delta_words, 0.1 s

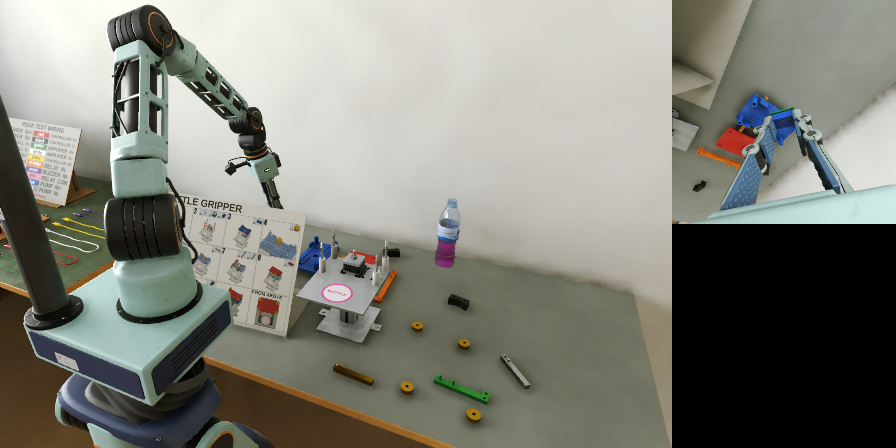R -170 569 1182, 21 97 13, -48 -1 88, 27. Base. Camera 743, 0 46 89, 100 0 0

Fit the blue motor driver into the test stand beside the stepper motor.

R right 39 up 23 near 43 cw 10 close 10 B500500500
